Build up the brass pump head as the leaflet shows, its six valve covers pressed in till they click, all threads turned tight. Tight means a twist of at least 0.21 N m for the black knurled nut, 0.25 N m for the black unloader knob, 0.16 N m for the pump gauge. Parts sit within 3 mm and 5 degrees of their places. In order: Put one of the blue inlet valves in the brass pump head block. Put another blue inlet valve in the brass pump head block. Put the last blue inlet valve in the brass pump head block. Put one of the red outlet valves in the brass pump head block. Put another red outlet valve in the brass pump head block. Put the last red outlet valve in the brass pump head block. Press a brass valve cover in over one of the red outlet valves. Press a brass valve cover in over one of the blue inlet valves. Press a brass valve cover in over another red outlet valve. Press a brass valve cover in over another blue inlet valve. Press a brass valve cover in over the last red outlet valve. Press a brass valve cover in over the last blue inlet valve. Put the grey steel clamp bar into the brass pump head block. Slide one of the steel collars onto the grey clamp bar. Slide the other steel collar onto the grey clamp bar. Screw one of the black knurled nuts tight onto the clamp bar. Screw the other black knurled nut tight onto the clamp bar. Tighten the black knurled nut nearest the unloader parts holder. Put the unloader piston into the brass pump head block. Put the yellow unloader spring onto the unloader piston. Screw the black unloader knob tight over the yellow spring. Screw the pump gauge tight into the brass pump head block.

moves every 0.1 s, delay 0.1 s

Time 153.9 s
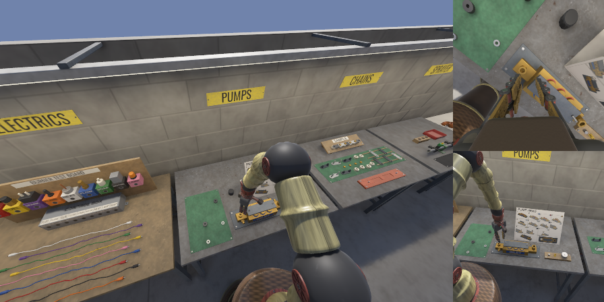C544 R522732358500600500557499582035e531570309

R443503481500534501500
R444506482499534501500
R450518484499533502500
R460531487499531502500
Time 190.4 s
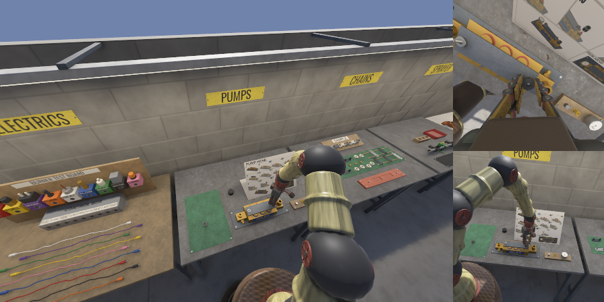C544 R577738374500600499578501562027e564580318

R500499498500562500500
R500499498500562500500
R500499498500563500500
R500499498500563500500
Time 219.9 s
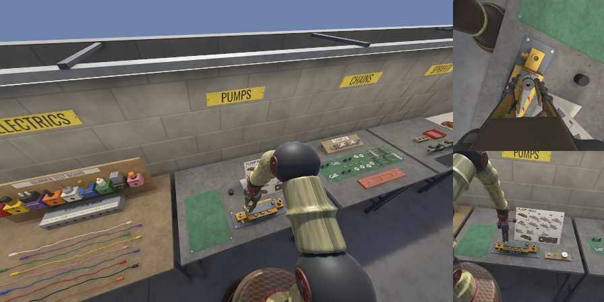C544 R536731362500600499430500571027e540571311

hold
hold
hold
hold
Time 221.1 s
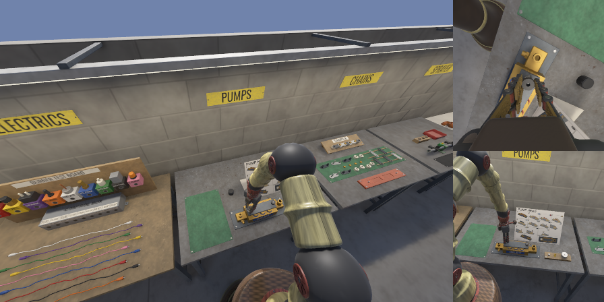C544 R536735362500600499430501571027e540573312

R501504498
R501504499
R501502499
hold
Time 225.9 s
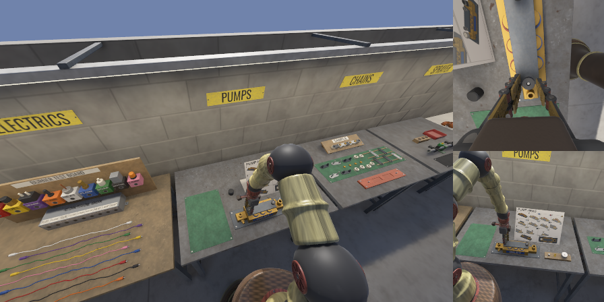C544 R536738361500600500541500409037e540575314

R501498498500438500500
R502498499500438500500
R501498499500438500500
R501498499500439501500
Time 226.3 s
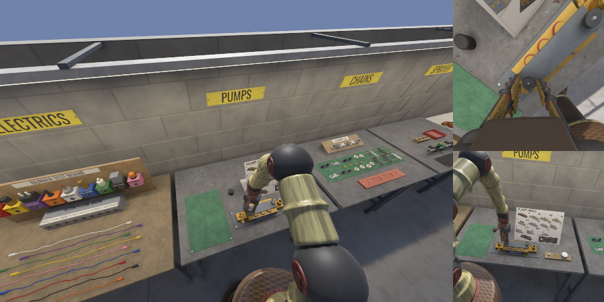C544 R536738361500600500596500473037e540575314

R501498499500439500500
R502498499500439500500
R501498499500438500500
R501498499500438500500
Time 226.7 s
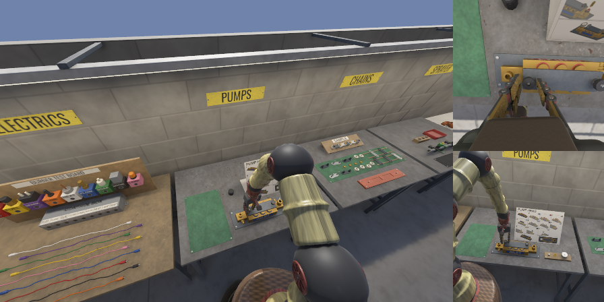C544 R536738361500600499583500555037e540575314

R501498499500438500500
R501498499500439500500
R501498499500439500500
R501498499500438500500
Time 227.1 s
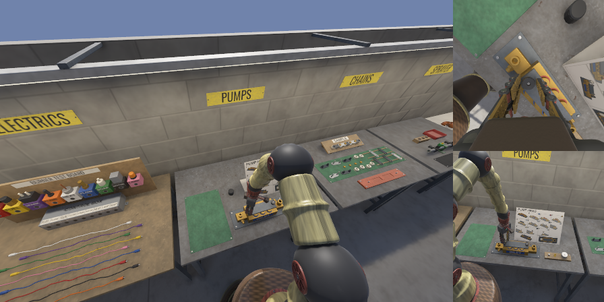C544 R536738361500600499512501599037e540575314

R501498498500438501500
R501498498500439501500
R501498499500443500463
R501498499500462500500
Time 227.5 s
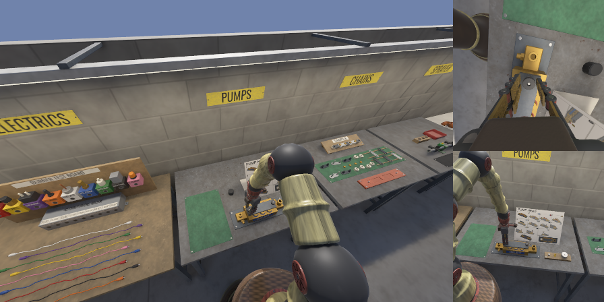C544 R536737361500600499434500575037e540575314

R500498499500484500500
hold
hold
hold
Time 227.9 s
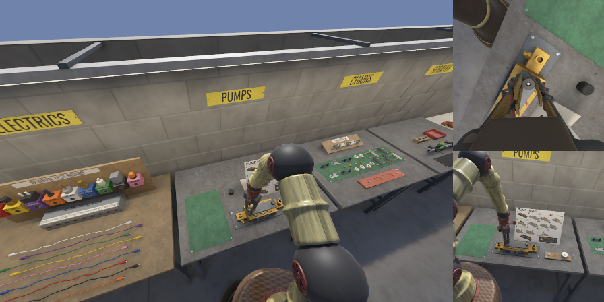C544 R536737361500600499424501565029e540575314

hold
hold
hold
hold
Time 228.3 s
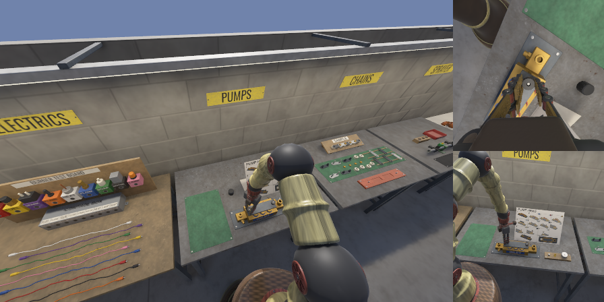C544 R536737361500600499424501565027e540575314

R501498499500504500500
R501498499500524500500
R501498499500546500500
R501498499500559500500
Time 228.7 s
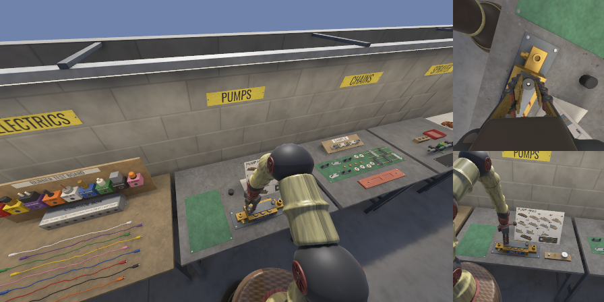C544 R536737361500600499448501585027e540575314

R502498499500561500500
R502498499500561500500
R502498498500562500500
R502498498500562499500
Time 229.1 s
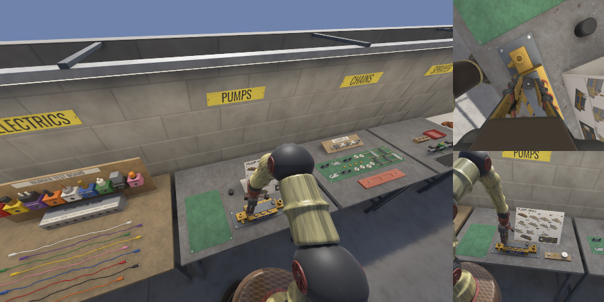C544 R536737361499600499531501595027e541575313

R502498498500561499500
R501498498500561500500
R501498498500562500500
R501498498500562500500
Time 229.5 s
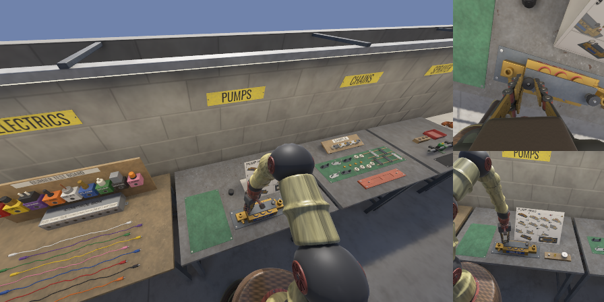C544 R536738361500600500592500538027e540575313

R501498498500561500500
R501498498500561500500
R501498498500561500500
R501498498500562500500
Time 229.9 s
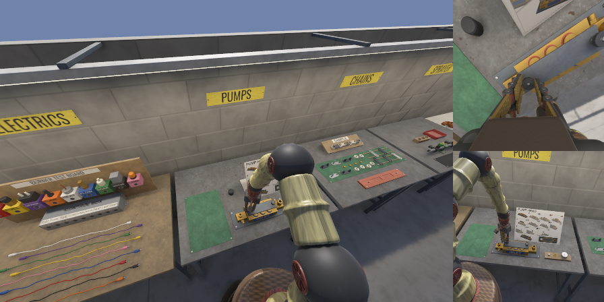C544 R536738361500600500589500455027e540575313

R501498498500562500500
R500498498499562500500
R500498498499561500500
R500498498500561500500
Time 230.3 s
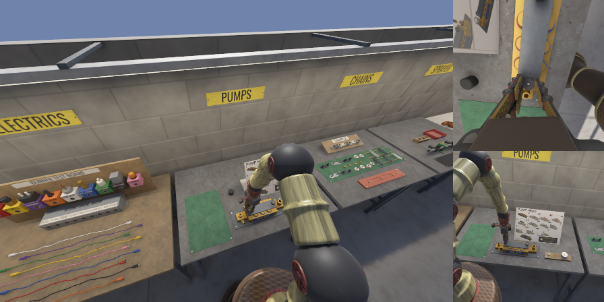C544 R536738361500600500524500403027e540575313

R500498498500561500500
R500498498500562500500
R500498498500562500500
R500498499500562500500
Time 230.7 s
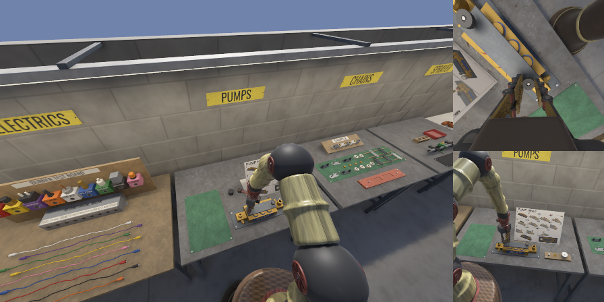C544 R536738361500600500442500419027e540575313

R500498499500557500510
R500498499500537500500
R500498499500516500500
hold
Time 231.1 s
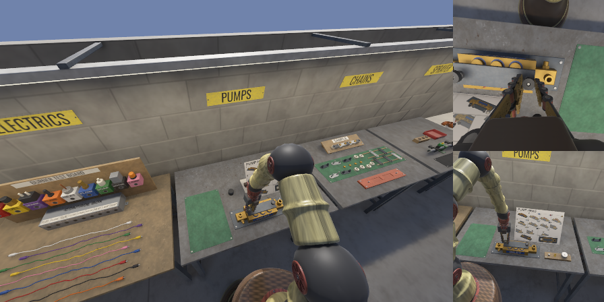C544 R536738361500600500408500461030e540575314

hold
hold
hold
Re501502508
hold
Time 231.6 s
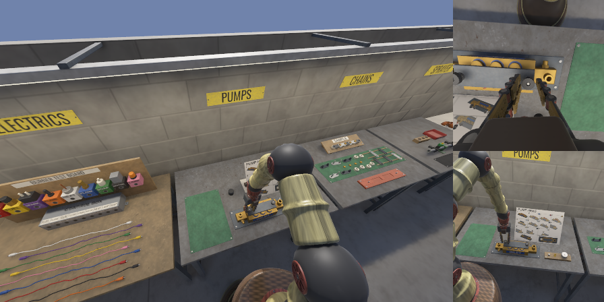C544 R536738361500600500408500462037e540575314

hold
hold
hold
R501499499500476500500
R501499499500452500500
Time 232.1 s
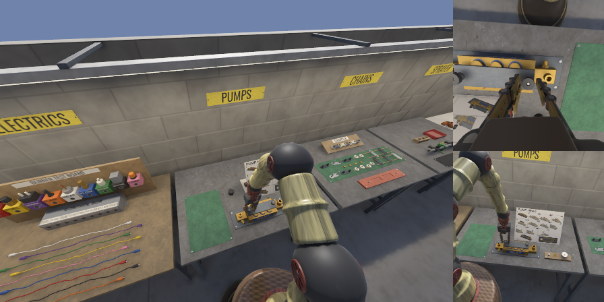C544 R536738361500600500408500460037e540575314

R501499499500439500500
R501498499500438500500
R501498498500438501500
R501498498500439501500
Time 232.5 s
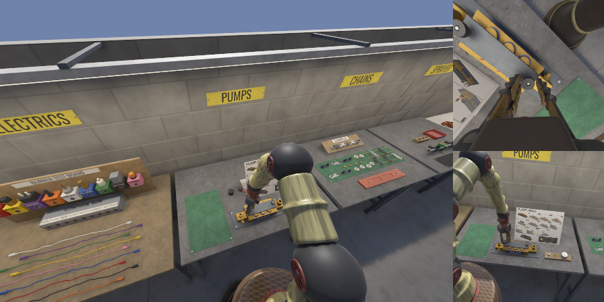C544 R536738361500600500469500405037e540575314

R501498499500439500500
R501498499500438500500
R501499499500438500500
R501499499500439500500
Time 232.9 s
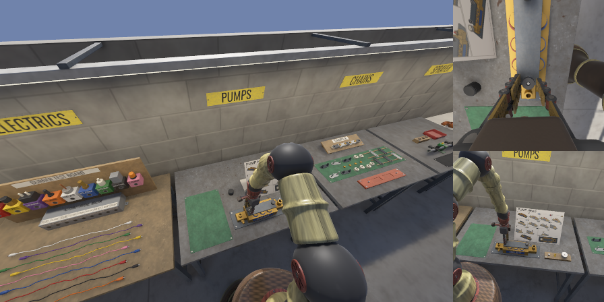C544 R536738361500600500552500415037e540575314

R501498499500439500500
R501498499500438500500
R501498499500438500500
R501499499500439500500
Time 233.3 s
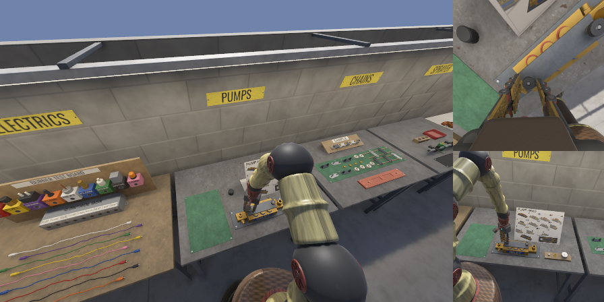C544 R536738361500600500599500484037e540575314

R501499499500439500500
R501499499500438500500
R501498499500438501500
R501498499500439501500
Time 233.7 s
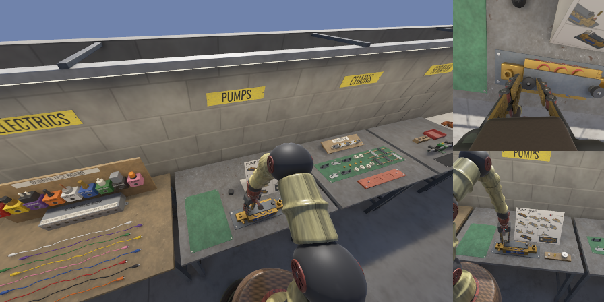C544 R536738361500600500576500565037e540575314

R501498499500439500500
R501498499500438500500
R501498499500438500500
R501499498500439500500
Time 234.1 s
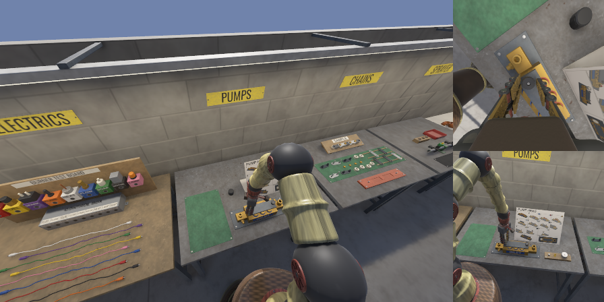C544 R536738361500600499501501600037e540575314

R501499498501439500500
R500498499500442501463
R501498499500462500500
R501498499500484500500
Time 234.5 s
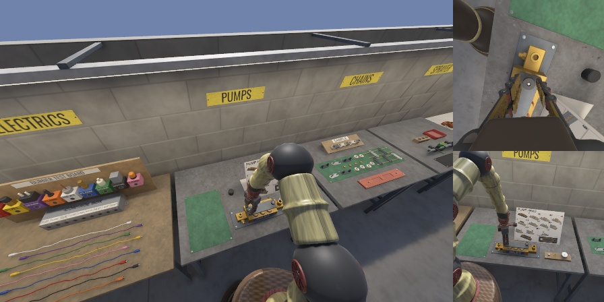C544 R536738361500600499427500569037e540575314

hold
hold
hold
hold
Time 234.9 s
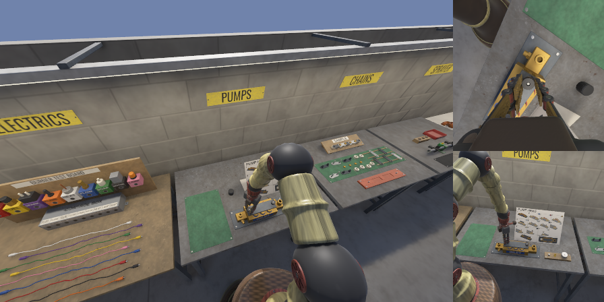C544 R536738361500600499423500564028e540575314

hold
hold
hold
R502499498500505500500
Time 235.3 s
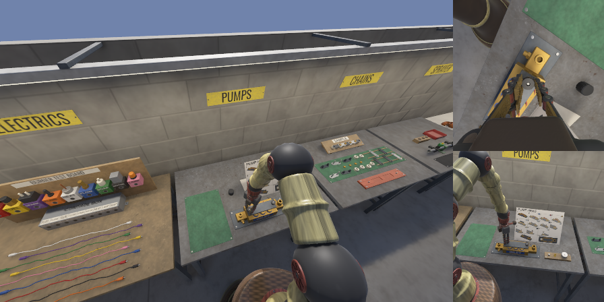C544 R536738361500600500423500564027e540575314

R502499498500525500500
R502499498500546500500
R502499498500559500500
R501499498500562500500
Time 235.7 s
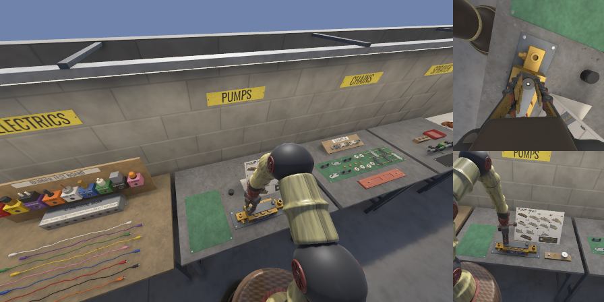C544 R536738361500600500456500590027e540575314

R501499498500562500500
R501499498500562500500
R501499498500563500500
R501499498500563500500
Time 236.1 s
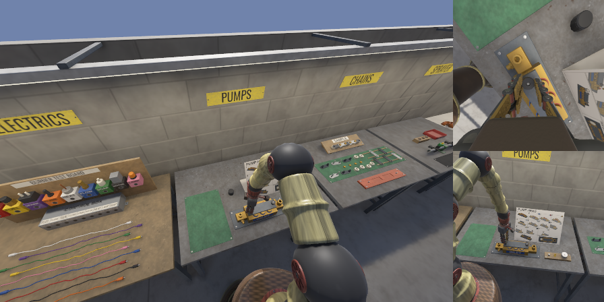C544 R536738361500600500540500592027e540575314

R501499497500562500500
R501499498500562500500
R501499498500562500500
R500499498500562500500
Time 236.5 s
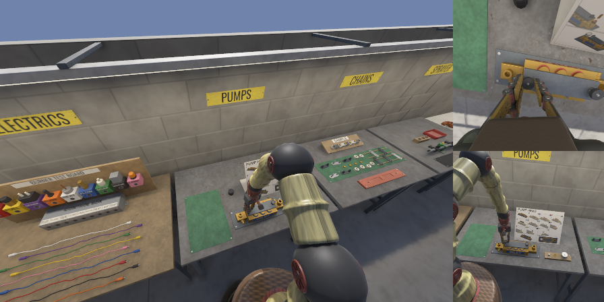C544 R536738361500600500596500528027e540575314

R500499498500561500500
R500499498500561500500
R500499498500562500500
R500499498500562500500
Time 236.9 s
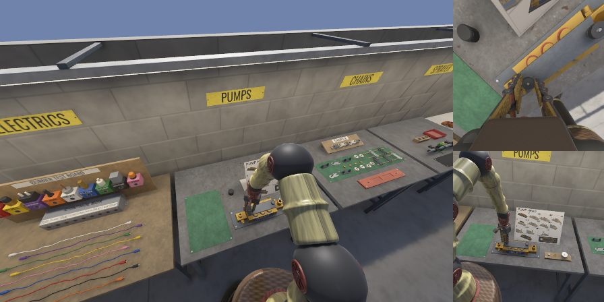C544 R536738361500600500584500446027e540575314

R500499499500562500500
R500499499500561500500
R500499499500561500500
R500499499500562500500
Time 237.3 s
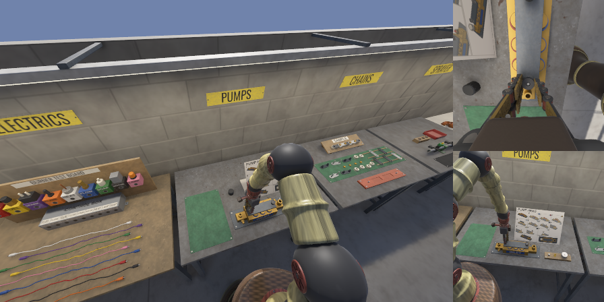C544 R536738361500600500513500401027e540575314

R501499499500562500500
R501499499500562500500
R501499499500561500500
R501499499500557500510
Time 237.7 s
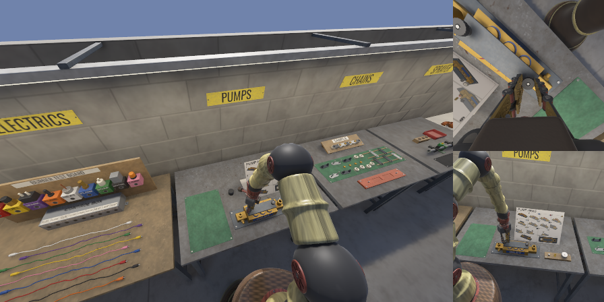C544 R536738361500600499433500426027e540575314

R501499499500538500500
hold
R501499499500503500500
hold
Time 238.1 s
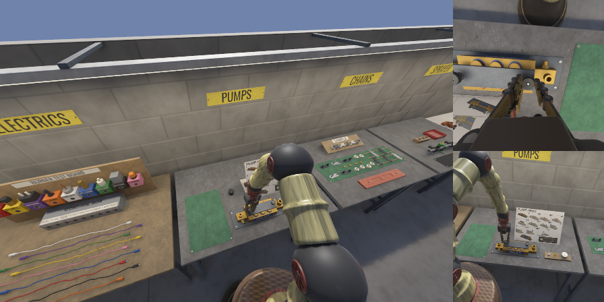C544 R536738361500600499408500462032e540575314

hold
hold
hold
R501498499500476500500
R501498499500452500500
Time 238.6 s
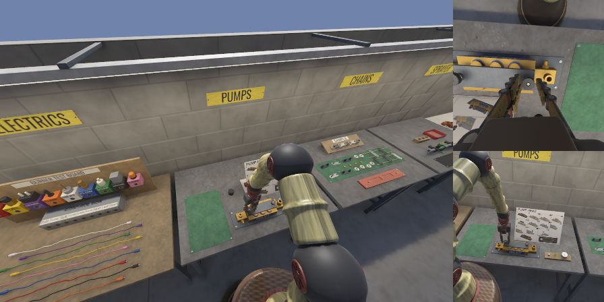C544 R536738361500600499408500460037e540575314

R501498499500439501500
R501499499500438501500
R501499499500438500500
R501499498500439500500
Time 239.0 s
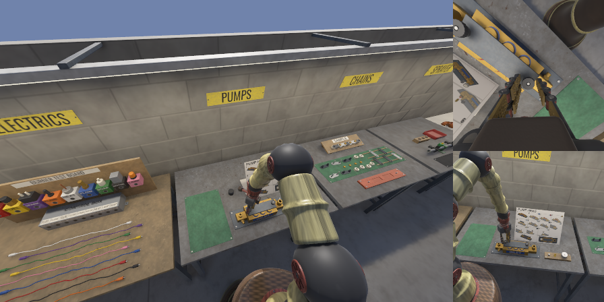C544 R536738361500600499469499405037e540575314

R501498498500439501500
R501498499500439501500
R501498499500438500500
R501498499500438500500
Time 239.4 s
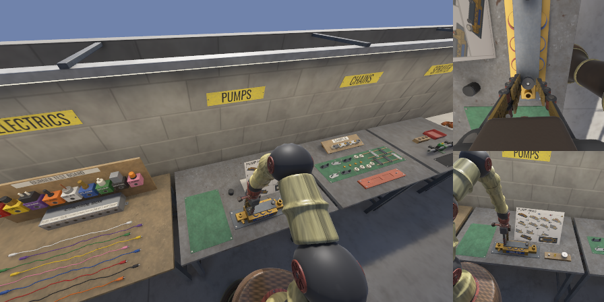C544 R536738361500600499551499414037e540575314

R501498499500438500500
R501498499500439501500
R501499499500439501500
R501499499500439500500
